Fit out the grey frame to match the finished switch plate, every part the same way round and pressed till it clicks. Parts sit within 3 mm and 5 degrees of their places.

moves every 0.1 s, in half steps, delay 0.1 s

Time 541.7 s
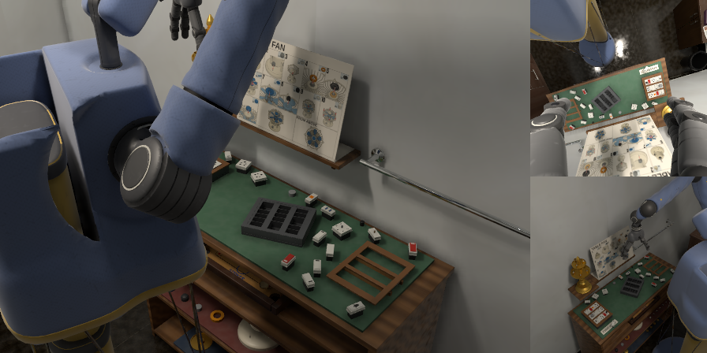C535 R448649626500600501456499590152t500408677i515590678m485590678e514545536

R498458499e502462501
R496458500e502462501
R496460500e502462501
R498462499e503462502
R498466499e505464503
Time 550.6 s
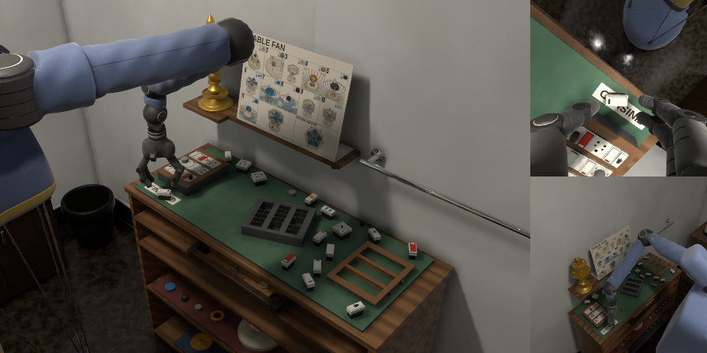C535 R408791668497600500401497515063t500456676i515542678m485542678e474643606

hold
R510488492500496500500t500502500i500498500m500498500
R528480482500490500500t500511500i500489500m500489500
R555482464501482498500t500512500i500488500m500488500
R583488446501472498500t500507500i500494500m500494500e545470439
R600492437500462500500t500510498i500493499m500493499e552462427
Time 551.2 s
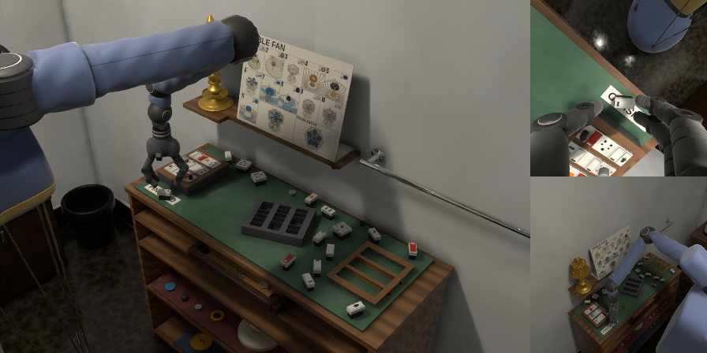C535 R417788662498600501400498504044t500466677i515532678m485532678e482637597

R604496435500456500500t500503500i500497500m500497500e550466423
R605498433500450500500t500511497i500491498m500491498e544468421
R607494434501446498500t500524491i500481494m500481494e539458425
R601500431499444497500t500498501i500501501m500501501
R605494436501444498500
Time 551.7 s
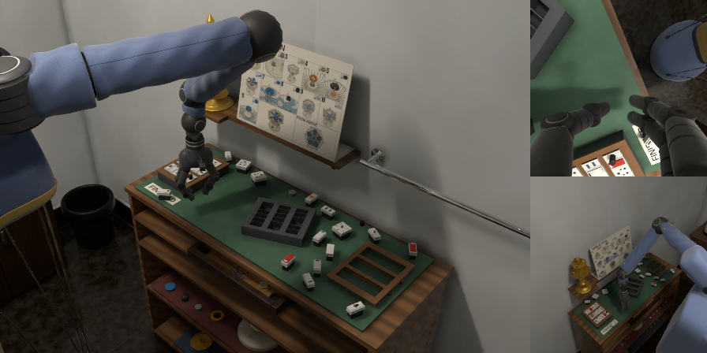C535 R447788644498600501409499459011t500485671i515519674m485519674e494626576

R603502432500444500500e527474430
R603496437501446498500i500504501m500504501e528482421
R599496439501450498500e536520393
R600496437499452497500e539552369
R597496438499458497500
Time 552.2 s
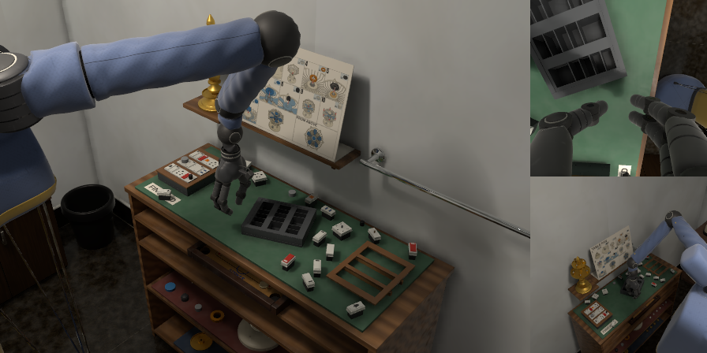C535 R473788628499600501437500422035t500471677i515528678m485528678e501624555

R590498443500464500500e521560386
R575498455501472498500
R562506456499480497500
R540506478499488497500
R520512487
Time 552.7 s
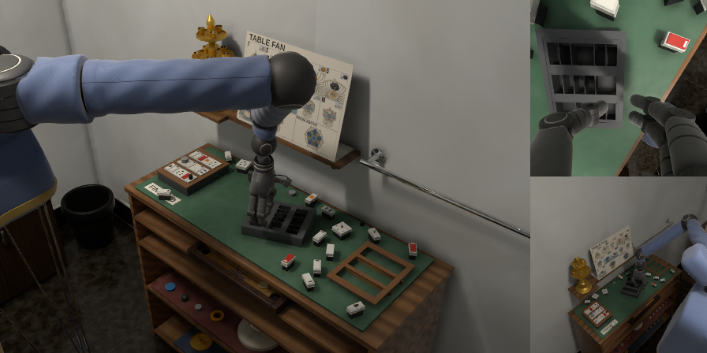C535 R499789613500600500465500406035t500470677i515528678m485528678e506634528

R508508495e500576455
R501502498e500572455
Re499534478
hold
hold
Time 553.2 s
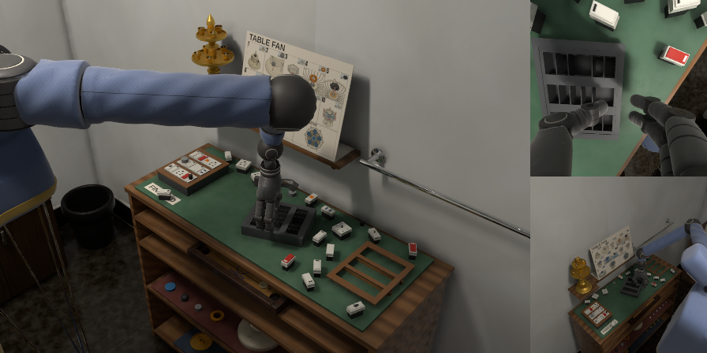C535 R501791611500600500466500406035t500470677i515528678m485528678e506643522

hold
R497498501
hold
hold
hold
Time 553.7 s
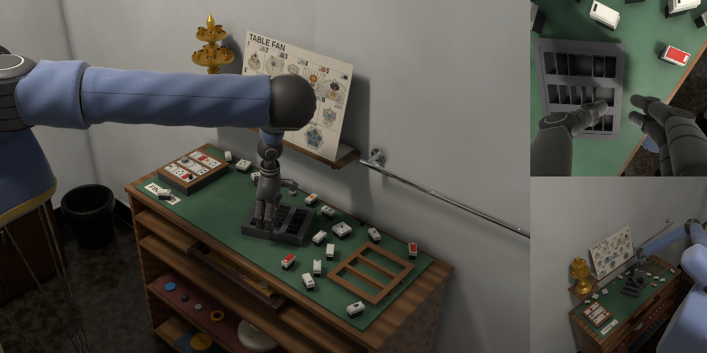C535 R501791611500600500465500406035t500470677i515528678m485528678e506643522

R502510504
R507524507
R507532504
R502532501
R497524501
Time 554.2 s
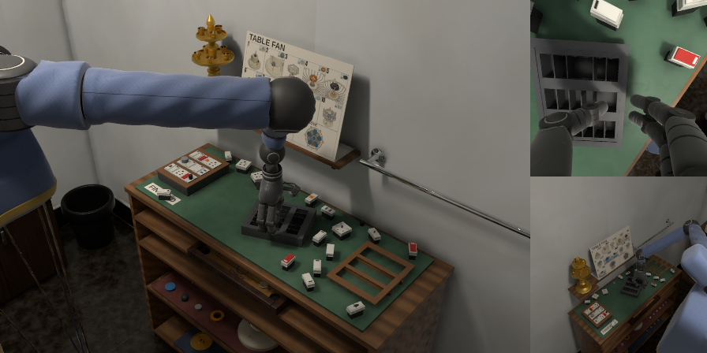C535 R503797612500600500465500406035t500470677i515528678m485528678e506647525

R497512501
R498504499
hold
hold
R495496497t500504500i500496500m500496500
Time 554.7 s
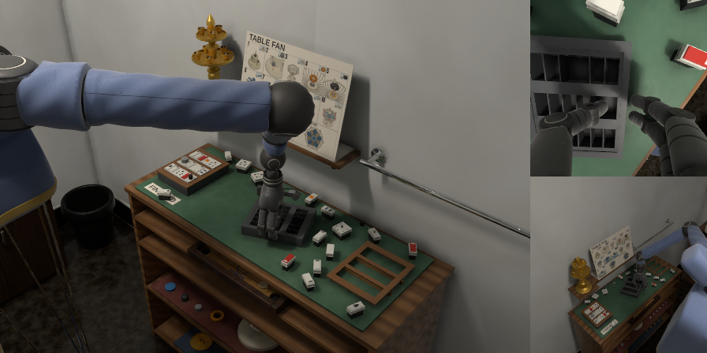C535 R503800612500600500465500406035t500470677i515528678m485528678e506648525

R494496494t500512500i500488500m500488500
Rt500512500i500488500m500488500
R497498498t500505500i500496500m500496500
Rt500503499i500497499m500497499
R497496498t500506498i500495498m500495498
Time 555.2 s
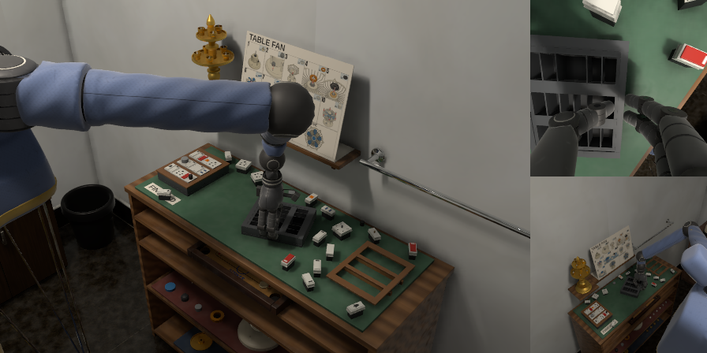C535 R502800611500600500465500406015t500481677i515519678m485519678e506648524

R493496493t500512496i500490497m500490497
R485496486t500511496
R474496474
R464496466t500511496e500500477
R464496463m500494498e500500477
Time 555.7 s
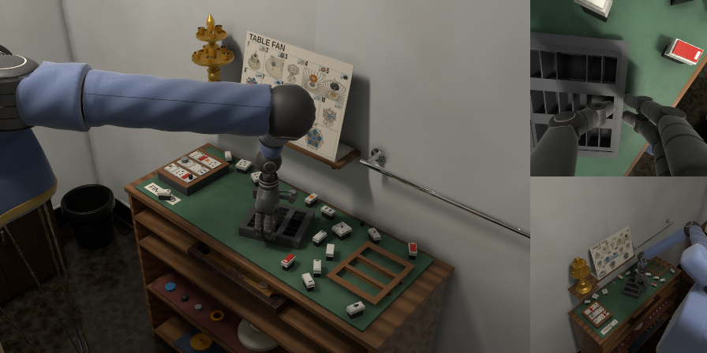C535 R499800608500600500465500406011t500482676i515516678m485516677e506648522

R468496468e500500477
R476496478
R485496486
R490496494
hold
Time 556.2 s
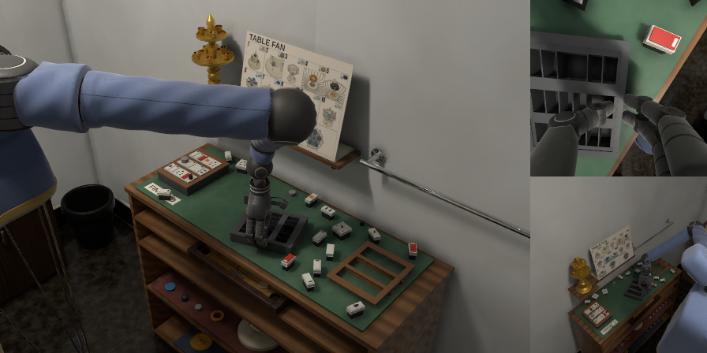C535 R493800601501600500465500406011t500482676i515516678m485516678e506648516

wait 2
Rt500509497i500494498m500495498
Rt500503499i500498499m500498499
Rt500499500i500501500m500501500
Rt500498500i500502500m500502500
Rt500496500i500503500m500503500
Rt500496500i500504500m500504500
hold
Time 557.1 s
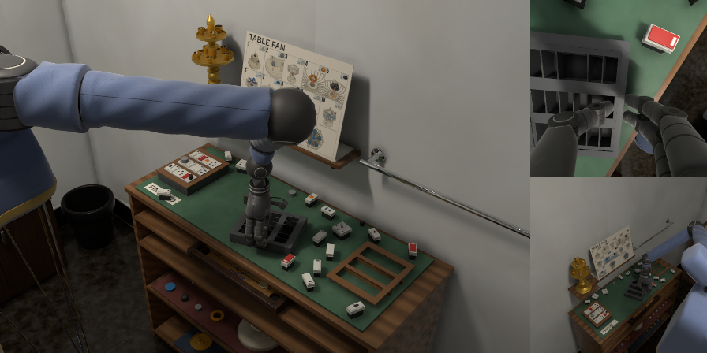C535 R493800601500600500465500406017t500479677i515519678m485519678e506647516

Rt500498500m500503500
hold
R498488499
R498476499
R496466500
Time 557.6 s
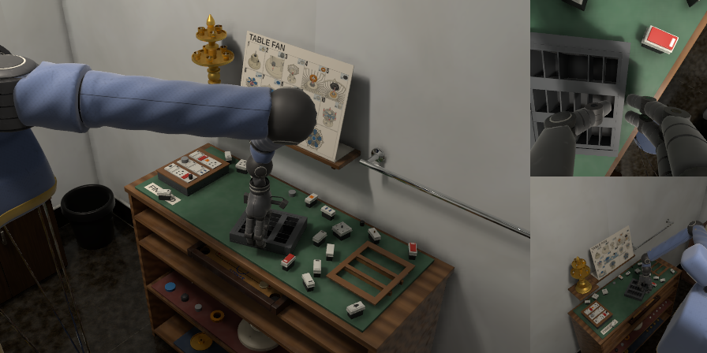C535 R493799601500600500465500406023t500476677i515522678m485522678e506647516

R496462500
R497468501
R499478502
R497488501
hold
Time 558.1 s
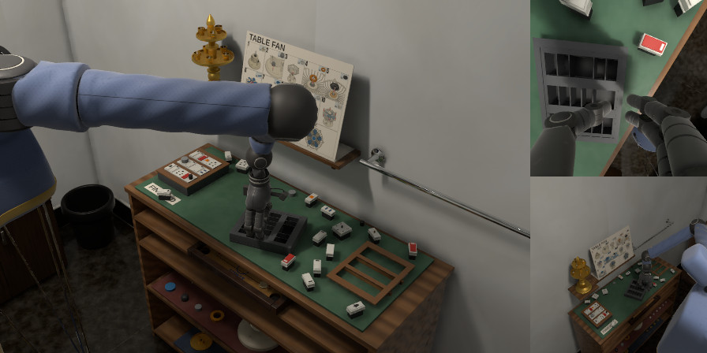C535 R493791601500600500465500406023t500476677i515522678m485522678e506644513

hold
R504490490500496500500t500496500i500504500m500504500
R514482478500492500500t500487500i500513500m500513500
R530482455500484500500t500481500i500519500m500519500e499482457
R544488436500474500500i500516500m500516500e496486439
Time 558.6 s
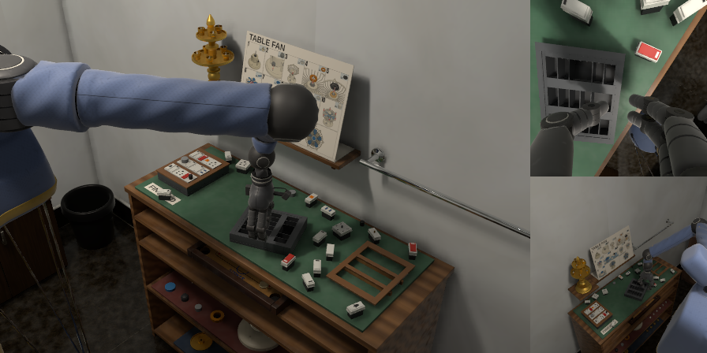C535 R497789596500600500472500404045t500465677i515533678m485533678e506641507

R557494420498464499500e490508417
R565496411497458501500
R566496409497456501500
R563496414498456499500
R555498423498460499500
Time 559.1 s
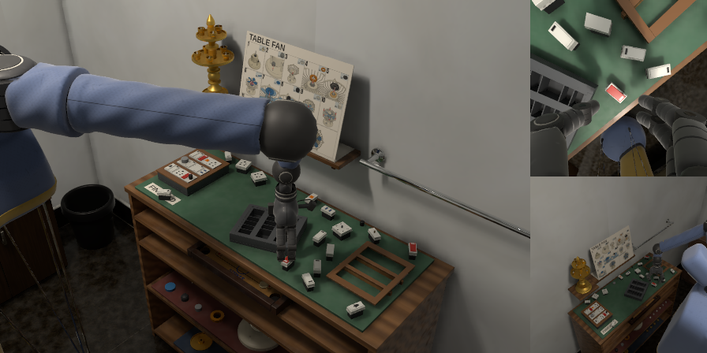C535 R515789573500600499511499401063t500457677i515542678m485542678e503640486

R550498430498468499500e486512447
R539500444498478499500
R530504455498486499500
R520506472
R508510486500498500500
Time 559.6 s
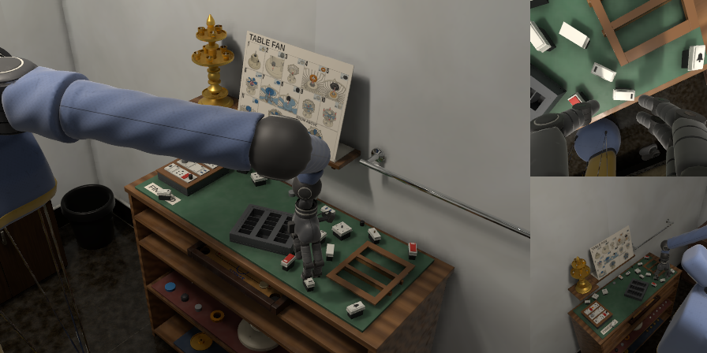C535 R525790558501600498529498404063t500457677i515542678m485542678e500641475

R501506494
R498502499
hold
hold
hold
R500506500t500501500i500499500m500499500
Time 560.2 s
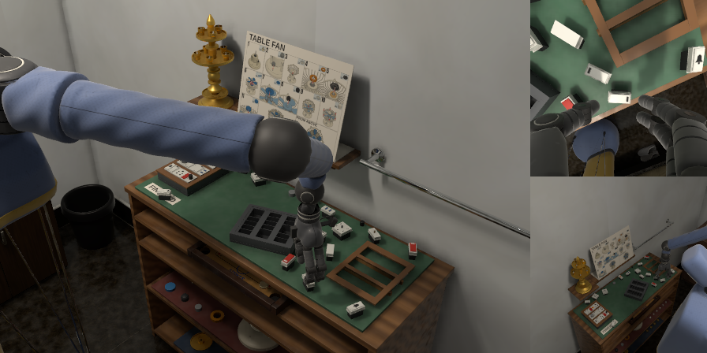C535 R526792558501600498530498405063t500457677i515542678m485542678e500642475

R504518500t500505499i500496499m500497499
R504526500t500504500i500496500m500497500
R503530499t500503500i500498500
R498526499t500507499i500495500m500494500
R497514501t500502500i500499500m500499500
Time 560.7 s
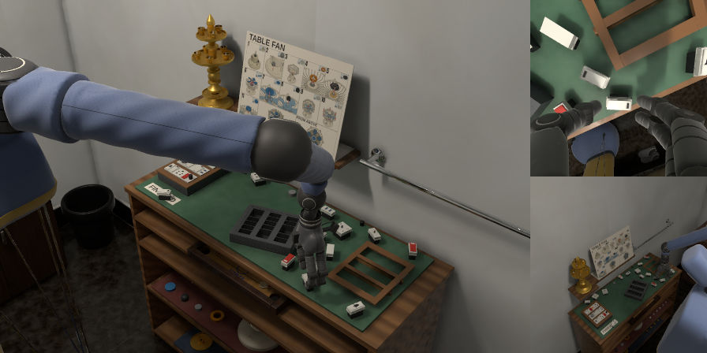C535 R527798558501600498530498405056t500461676i515539678m485539678e501644478

R497504498t500506499i500495499m500496499
Rt500497500i500501500m500500501
Ri500501500
Rt500496501m500501501
Rt500503501i500496501m500496500
